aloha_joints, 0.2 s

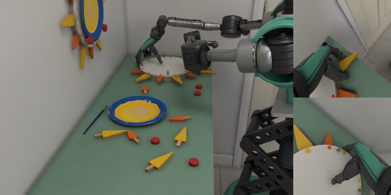R joints 82 22 -59 49 58 -70 7, 708 -189 34, -19 -5 -98, 95 24 -20, 96, tips 16 -12 123, 24 106 124, 7 106 125, -10 40 66, -21 39 60. L joints 88 -6 -91 66 94 -52 -26, 446 -246 15, 0 1 -100, 6 100 1, 51, tips 15 -13 124, 23 -80 126, 6 -79 125, -10 -40 66, -21 -39 59. Torso joints 191. Base. Camera 18 1131 603, 42 -78 -46, -89 -46 -3
[1.542, -0.110, -1.581, 1.154, 1.638, -0.906, -0.462, 0.53, 0.015, -0.013, 0.124, 0.023, -0.080, 0.126, 0.006, -0.079, 0.125, -0.010, -0.040, 0.066, -0.021, -0.039, 0.059, 1.436, 0.391, -1.030, 0.857, 1.017, -1.227, 0.120, 1.00, 0.016, -0.012, 0.123, 0.024, 0.106, 0.124, 0.007, 0.106, 0.125, -0.010, 0.040, 0.066, -0.021, 0.039, 0.060, 0.191, 0.000, 0.000, 0.000]

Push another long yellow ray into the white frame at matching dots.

[1.540, -0.113, -1.582, 1.148, 1.638, -0.907, -0.465, 0.54, 0.015, -0.013, 0.124, 0.024, -0.080, 0.125, 0.006, -0.080, 0.125, -0.010, -0.040, 0.065, -0.021, -0.039, 0.059, 1.438, 0.389, -1.030, 0.853, 1.018, -1.227, 0.118, 1.00, 0.016, -0.013, 0.123, 0.024, 0.105, 0.124, 0.007, 0.106, 0.125, -0.010, 0.040, 0.065, -0.021, 0.039, 0.059, 0.191, 0.000, 0.000, 0.000]
